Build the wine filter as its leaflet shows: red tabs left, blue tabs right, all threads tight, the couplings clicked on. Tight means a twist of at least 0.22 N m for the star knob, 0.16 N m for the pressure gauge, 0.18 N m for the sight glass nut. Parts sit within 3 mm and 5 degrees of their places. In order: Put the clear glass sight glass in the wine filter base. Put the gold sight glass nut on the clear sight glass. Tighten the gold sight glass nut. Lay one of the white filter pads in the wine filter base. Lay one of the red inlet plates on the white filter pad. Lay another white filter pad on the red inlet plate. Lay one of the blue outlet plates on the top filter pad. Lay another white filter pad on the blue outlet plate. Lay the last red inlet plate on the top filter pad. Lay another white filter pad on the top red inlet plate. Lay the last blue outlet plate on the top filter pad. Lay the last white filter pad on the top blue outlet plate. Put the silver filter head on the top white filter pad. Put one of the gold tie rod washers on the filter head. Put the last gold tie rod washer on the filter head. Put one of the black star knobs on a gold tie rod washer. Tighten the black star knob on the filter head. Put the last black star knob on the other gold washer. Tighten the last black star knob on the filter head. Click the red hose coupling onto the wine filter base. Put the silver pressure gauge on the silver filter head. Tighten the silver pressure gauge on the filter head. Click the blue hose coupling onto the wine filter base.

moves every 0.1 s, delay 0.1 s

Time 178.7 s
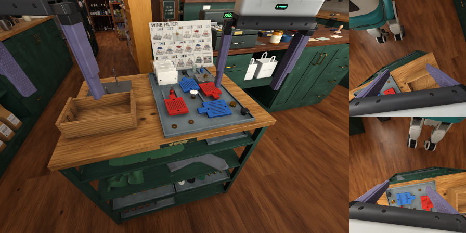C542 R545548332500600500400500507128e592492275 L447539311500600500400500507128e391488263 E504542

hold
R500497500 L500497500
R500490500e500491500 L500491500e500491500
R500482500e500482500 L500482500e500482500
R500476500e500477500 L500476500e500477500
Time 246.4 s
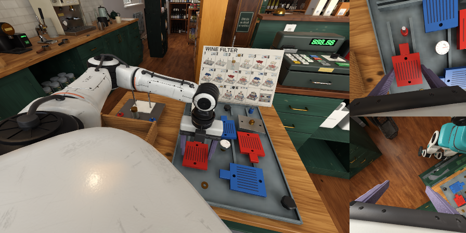C541 R621525188500600500442500581128e578492137 L521622333499600500598501479089e450547353 E554541

L500500500500500500490
L500500500500500500490
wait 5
L495484506500497500500
L488468514500492500500e484486498
L479464525500485499500e470482495
L471468534500479500500
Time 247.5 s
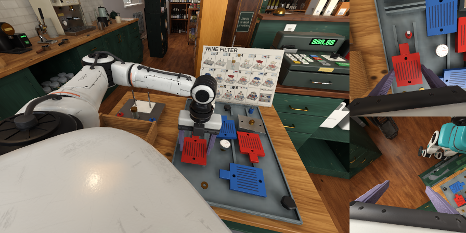C542 R621525188500600500442500581128e578492137 L519615336499600500599501485089e446544352 E554541

L465470540500476500500
L463471543500475500500
L462474544500473501500
L462476545501473501500
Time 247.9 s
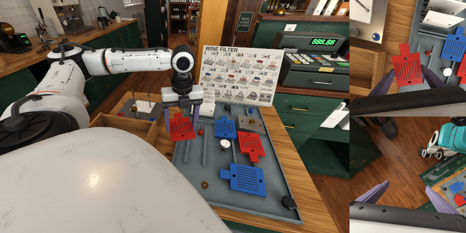C542 R621524188500600500442500581128e578492137 L505601352501600500598499519089e429539347 E554541

L462479546501473501500
L461482547501472501500
L460485547501472500500
L460488548501472500500
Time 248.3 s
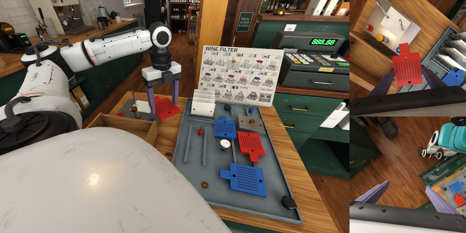C541 R621524188500600500442500581128e578492137 L488592372500600499582500558089e420538343 E554541

L460492548501471500500
L460495548501471501500
L462497545501473501500
L467500540501477501500
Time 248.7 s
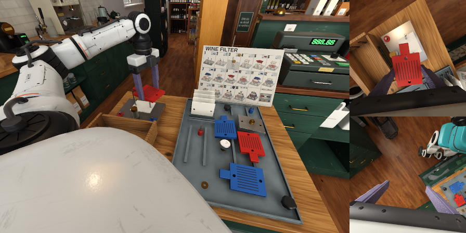C542 R621524188500600500442500581128e578492137 L470588393501600499550500587089e418537341 E554541

L476505530501483501500
L485509519501489501500
L493507509
L499503503501499500500
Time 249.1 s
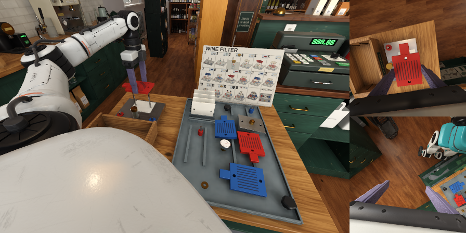C542 R621524188500600500442500581128e578492137 L459590406500600499525501597089e421537343 E554541

hold
hold
hold
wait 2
L500503499
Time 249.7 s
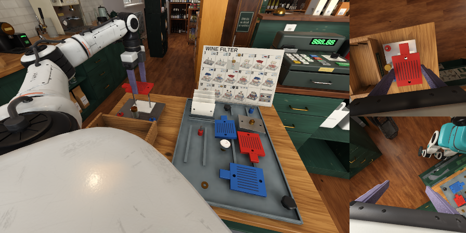C542 R621524188500600500442500581128e578492137 L459591407500600500524500597089e421537343 E554541

L499506498500500501500
L499506498
L500505499
L500505500
